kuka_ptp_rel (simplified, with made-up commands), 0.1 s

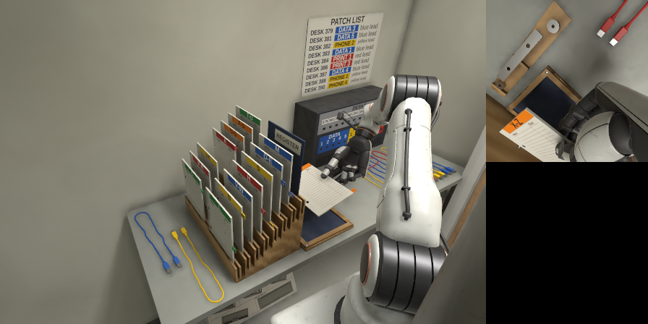R joints 44 50 72 -20 120 -11, 505 -236 133, -21 96 -16, 0 -17 -99, 0, tips 21 56 176, 34 76 178, 8 77 177, -14 61 79, -31 59 72. Torso joints 503. Base. Camera -100 373 705, 76 -37 -53, -44 -90 -1

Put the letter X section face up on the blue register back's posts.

PTP_REL {A1 -0.02, A2 0.33, A3 1.01, A4 1.27, A5 0.08, A6 -0.18}
